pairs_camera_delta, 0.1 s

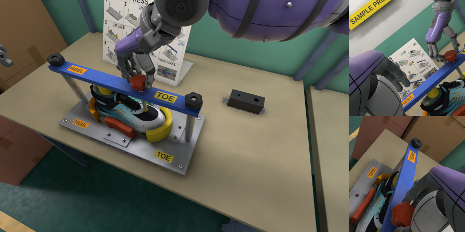R -84 -86 388, 1 58 81, -86 -41 30, 37, tips 15 22 124, 21 75 125, 4 74 125, -13 70 122. L -310 -67 262, 19 32 93, -54 82 -17, 55, tips 15 -12 125, 21 -82 126, 4 -82 125, -13 -82 122. Base. Head 0 54. Camera 492, 0 -58 -81

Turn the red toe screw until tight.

R: position x=-1 y=-1 z=+0 rotation rx=+0.0 ry=+15.4 rz=+22.3 grip=-15 thumb thumb_x=+4 thumb_y=+40 thumb_z=-16 index index_x=-1 index_y=-29 index_z=-8 middle middle_x=+0 middle_y=-15 middle_z=-4 ring ring_x=+0 ring_y=-3 ring_z=+0 | L: position x=+0 y=+0 z=+1 grip=-1 thumb thumb_x=+0 thumb_y=+0 thumb_z=+0 index index_x=-1 index_y=-1 index_z=+0 middle middle_x=+0 middle_y=-1 middle_z=+0 ring ring_x=+0 ring_y=+0 ring_z=+0
